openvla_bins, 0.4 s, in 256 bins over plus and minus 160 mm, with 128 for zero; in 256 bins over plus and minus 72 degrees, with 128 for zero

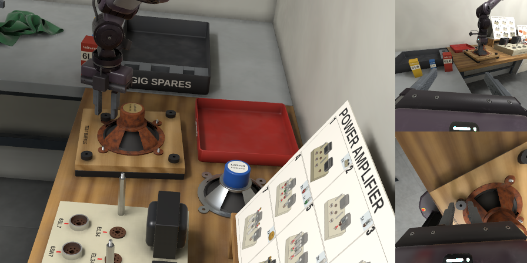R -219 -49 1499, -10 84 53, 95 24 -20, 30. L -566 -321 1678, 91 39 -16, -36 54 -76, 110. Base. Camera 840, 10 -84 -53

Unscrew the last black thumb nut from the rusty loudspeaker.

127 128 128 119 202 175 71 128 128 128 128 128 128 255 128 128 128
